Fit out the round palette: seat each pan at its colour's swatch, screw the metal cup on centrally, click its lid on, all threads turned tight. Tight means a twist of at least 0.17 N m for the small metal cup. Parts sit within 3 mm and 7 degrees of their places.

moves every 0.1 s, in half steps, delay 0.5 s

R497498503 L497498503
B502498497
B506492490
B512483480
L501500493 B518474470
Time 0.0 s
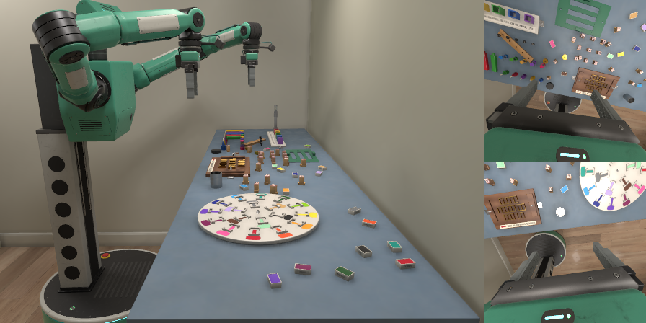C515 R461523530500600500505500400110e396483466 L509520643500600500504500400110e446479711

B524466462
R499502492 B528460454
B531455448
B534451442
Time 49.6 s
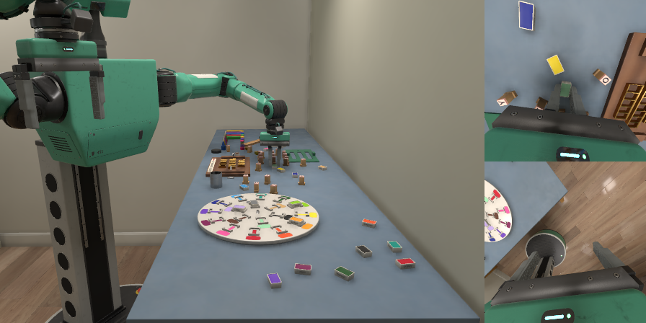C515 R427523398500600500448500415110e337484382 L531595588501600499401501511018e479520664

L485464405500494500500
Re503500500 L482484384500494500500e588484433
L480494379500494500500
L479496378500494500500
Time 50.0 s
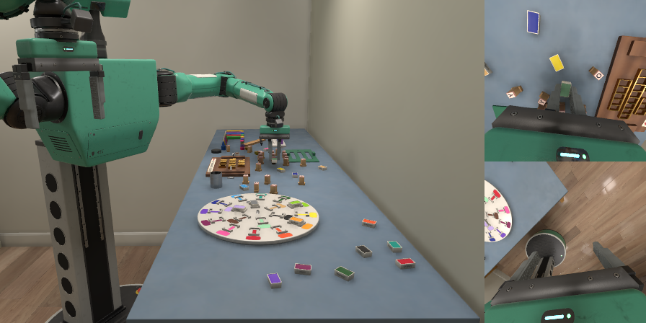C515 R427523398500600500448500415110e337484382 L531586587501600499401501511018e478520664

L476500378499494502500
L479498378498492499500e578480395
L480498379498492499500
L482498378500494500500
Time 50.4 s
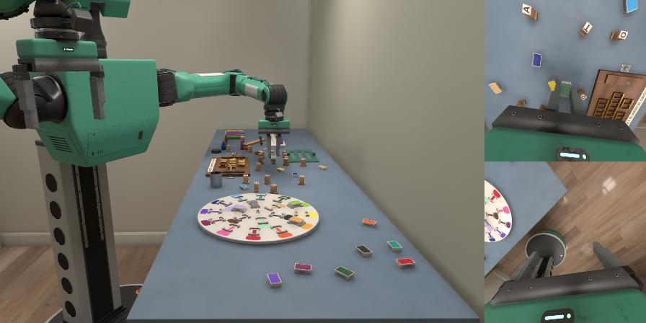C515 R427524398500600500448500415110e337484382 L528579563501600500400501506018e496517651

L480498379499494502500
L480498379498494499500e544492376
L480498379498494499500e535492374
L480498379498494499500e525494374
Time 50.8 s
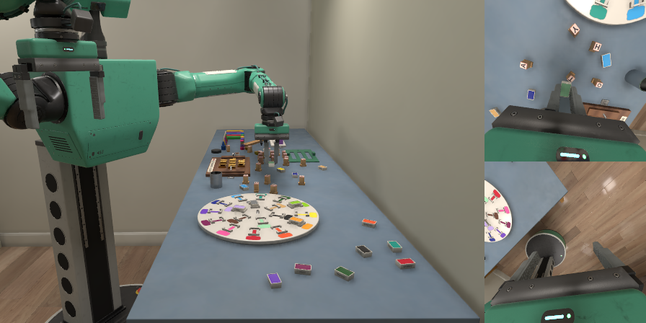C515 R427524398500600500448500415110e337484382 L524579539501600500400501501018e510514634

L480498379498494499500
L482498381498492499500
L481498382499492502500
L482500384499494502500e490502377
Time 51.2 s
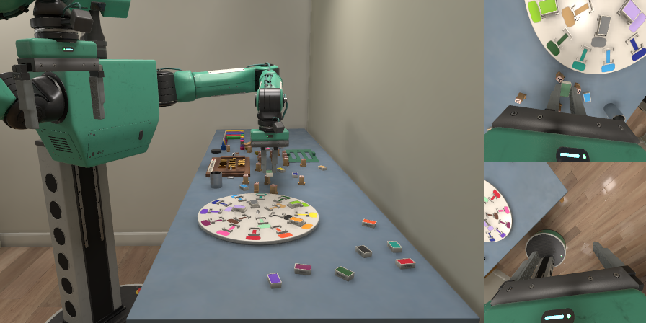C515 R427523398500600500448500415110e337484382 L519579507501600500400501495018e524511600

L484502388498494499500
L485506405
L489516427498496499500
L494524458
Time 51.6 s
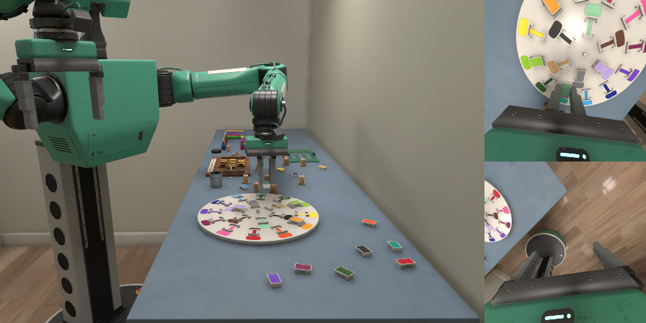C515 R427524398500600500448500415110e337484382 L515579483500600500400500490018e527512579

L499528483498498499500
L500524497
L499518502
L499512502
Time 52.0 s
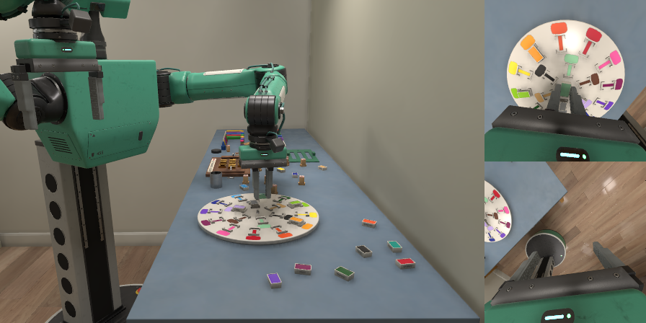C515 R426524398500600500448500415110e337484382 L511581458500600500401500486018e523514550

L500506503
L500502503
hold
hold
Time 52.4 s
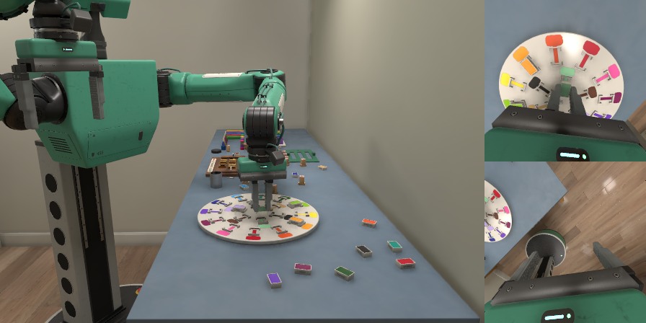C515 R427524398500600500448500415110e337484382 L511586455501600499401500485018e522517547

hold
hold
hold
L500498506
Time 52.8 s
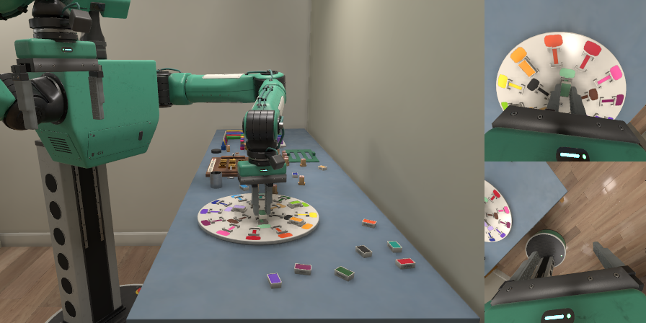C515 R427524398500600500448500415110e337484382 L511588455501600499401501485018e522518547

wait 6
L499504502e498498496
L497510500499500502500
L497510500
L499510502
L500508503
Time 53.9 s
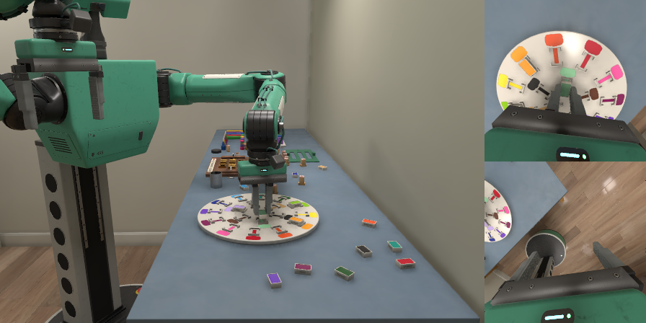C515 R427524398500600500448500415110e337484382 L511588455501600499401501485018e522518548

L500506503500500500511
hold
L500502503
hold
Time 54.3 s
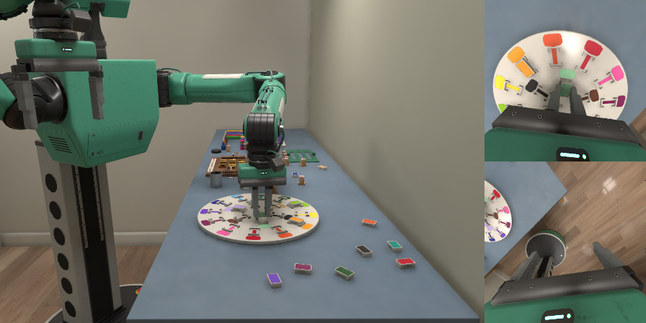C515 R427524398500600500448500415110e337484382 L511590455500600499401500485018e522518547

hold
hold
L497484503
L499468504
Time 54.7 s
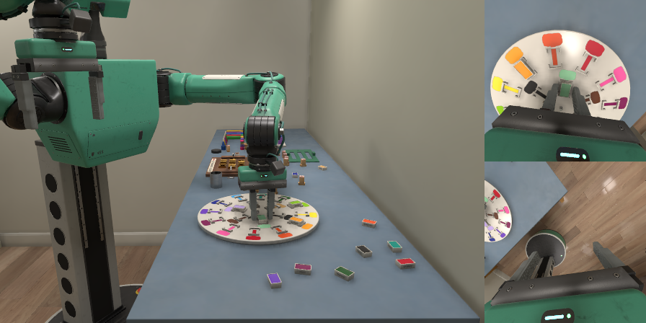C515 R427524398500600500448500415110e337484382 L511592455500600499401500485029e522519547

L505454518500502500500
L513450540500504500500
L523462574500506500500e517478568
L534480601500508500500e519480594
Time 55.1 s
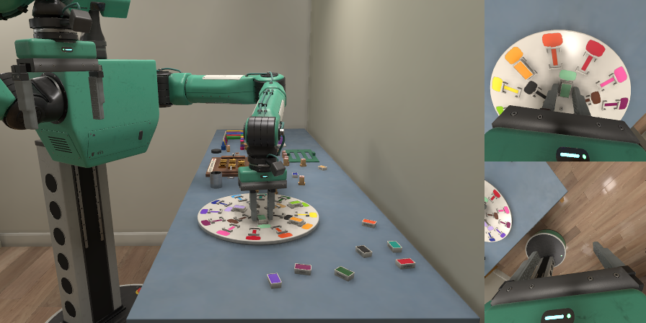C515 R427524398500600500448500415110e337484382 L511592455500600499401500485029e522519547

L539492614500508500500
L539496616500508500500
L538498618500508500500
L538500618500508500500e496502611
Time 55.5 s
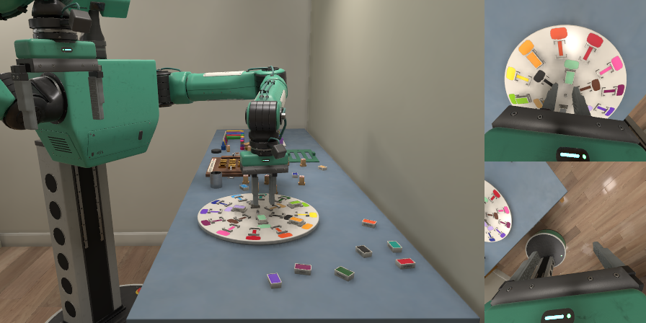C515 R427524398500600500448500415110e337484382 L513582461500600499401500487029e523515552

L539500616502508501500e489498607
L539498616502508501500e482498606
L538498615500510500500e475504608
L538498615500510500500e469504603
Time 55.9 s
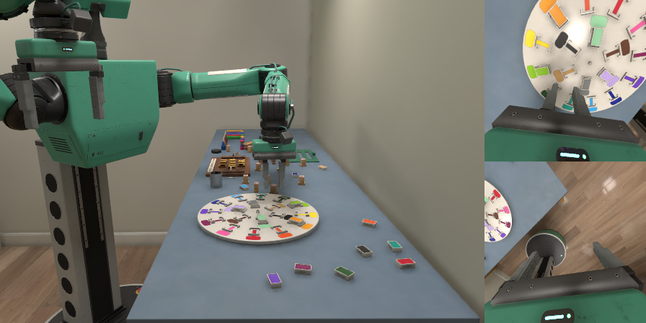C515 R427524398500600500448500415110e337484382 L522581486501600499400501493029e527513576

L539500616500508500500
L538498615501508498500
L537498612501508498500
L534500607500508500500
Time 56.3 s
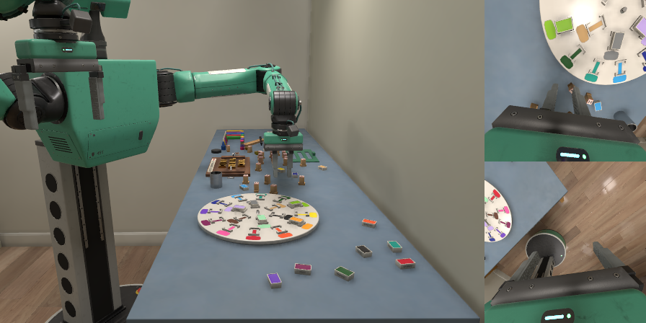C515 R427524398500600500448500415110e337484382 L531581512500600499400500500029e524513602

L530502593502506501500e462502559
L525504575501504498500
L516510549501504498500
L509516529
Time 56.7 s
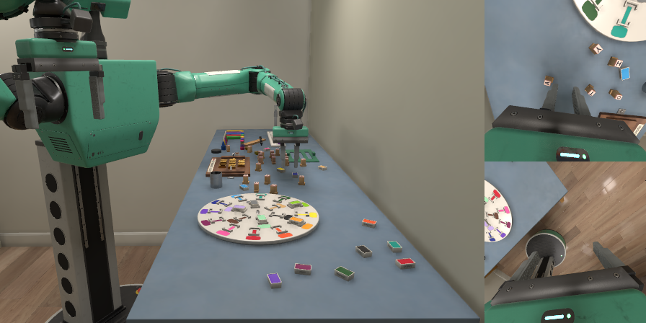C515 R427523398500600500448500415110e337484382 L540581538501600499400501507029e515514625

L504516514
L500514506
L499510502
L497506500
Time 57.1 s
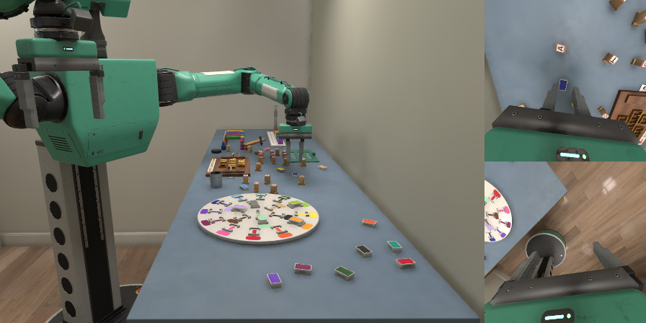C515 R427523398500600500448500415110e337484382 L546582557501600499401501511029e506516640

hold
L498500499
hold
hold
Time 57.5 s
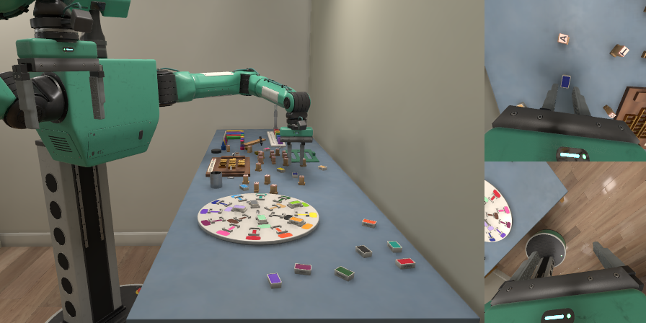C515 R427524398500600500448500415110e337484382 L547586559501600499401501512029e504517642

hold
hold
L497498500
hold
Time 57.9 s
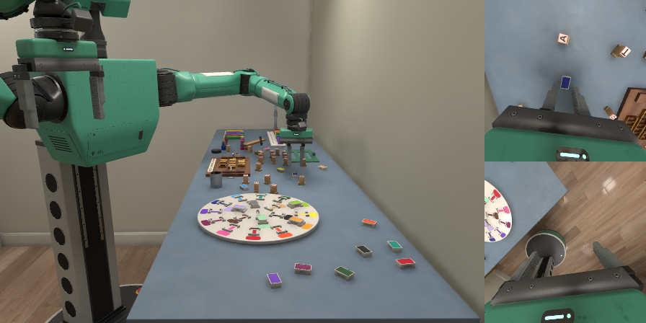C515 R427523398500600500448500415110e337484382 L547586559501600499401501512029e505517642

hold
L497512500
L497524500500502500500
L497530500
L497528500
L499522502
L499512502
hold
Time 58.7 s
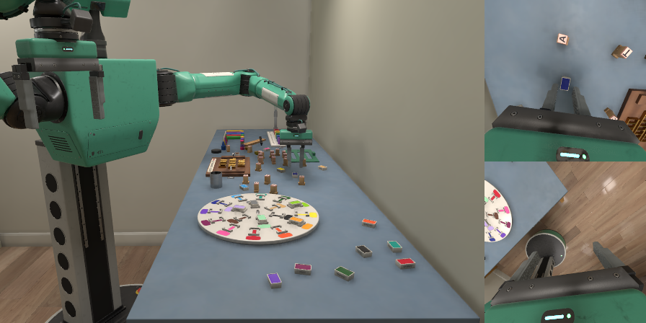C515 R427523398500600500448500415110e337484382 L547589559501600499401501513029e505518641

L497500500
L500498500500500500484
L500498500
hold
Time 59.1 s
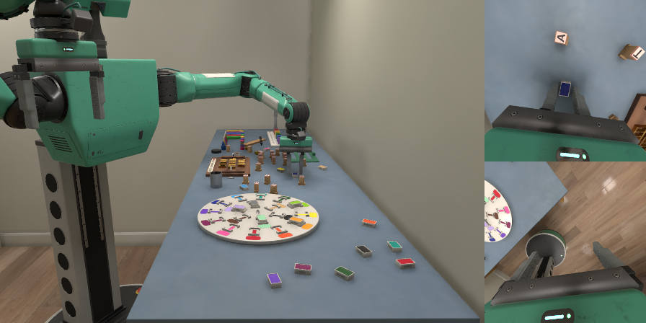C515 R427523398500600500448500415110e337484382 L547594559501600499401501513029e505519641

hold
L497498500498500499493
L497498500498500499504
hold
